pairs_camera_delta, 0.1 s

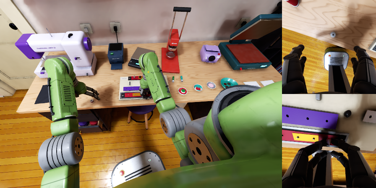R 44 6 760, 3 65 76, 98 -16 11, 11, tips 19 -13 147, 18 14 147, -18 12 146, -18 -13 146. L -323 35 674, 0 55 83, 93 -31 21, 126, tips 18 74 147, 18 -74 147, -18 -74 147, -18 74 147. Camera 677, 0 -55 -84

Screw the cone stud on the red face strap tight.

R: position x=-6 y=+0 z=+1 rotation rx=-0.1 ry=+10.7 rz=+16.3 grip=-11 thumb thumb_x=+0 thumb_y=+5 thumb_z=-2 index index_x=+0 index_y=-7 index_z=-3 middle middle_x=+0 middle_y=-5 middle_z=-3 ring ring_x=+0 ring_y=+6 ring_z=-3 | L: position x=+0 y=+0 z=+0
